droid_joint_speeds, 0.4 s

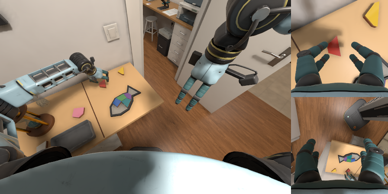R joints -31 130 62 130 -50 84 108, 317 -155 301, 0 0 -100, -78 63 0, 112, tips 19 -66 131, 19 66 131, -19 66 131, -19 -66 131. L joints 66 61 -77 98 -119 67 -39, 567 311 74, 40 3 -92, 16 -99 4, 55, tips 19 36 131, 19 -35 131, -19 -35 131, -19 36 131. Torso joints 786. Base. Camera 122 2 571, 52 1 -85, 3 -100 0

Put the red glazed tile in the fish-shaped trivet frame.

[0.00, 0.00, 0.00, 0.00, 0.00, 0.00, 0.00, 0.00, 0.000, 0.000, 0.000, 0.000, 0.000, 0.000, 0.000, 0.000, 0.000, 0.000, 0.000, 0.000, 0.04, -0.10, -0.08, -0.21, 0.00, 0.02, 0.10, 0.51, 0.000, 0.000, 0.000, 0.000, 0.000, 0.000, 0.000, 0.000, 0.000, 0.000, 0.000, 0.000, -0.001, 0.000, 0.000, 0.000]
